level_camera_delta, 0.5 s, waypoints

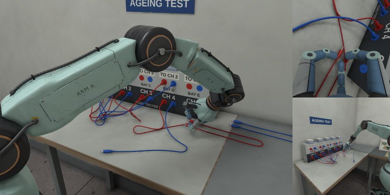R 166 516 836, -39 78 48, 44 -30 85, 21, tips 0 -19 132, 16 9 132, -16 9 132. Base. Camera 546, -1 43 90, 100 3 0

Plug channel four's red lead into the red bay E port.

R508529510500502500499t500501501i501500501m499500501 B500500500
